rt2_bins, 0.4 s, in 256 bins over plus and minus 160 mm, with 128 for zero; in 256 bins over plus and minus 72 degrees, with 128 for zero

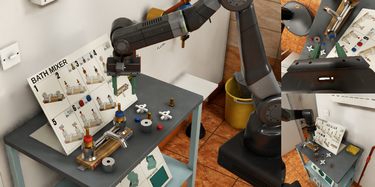R 452 312 199, 0 0 -100, 70 72 0, 50. Base. Camera -501 1161 1046, 59 -58 -56, -70 -72 0

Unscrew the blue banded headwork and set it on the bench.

0 134 141 99 128 128 107 138 128 128 128
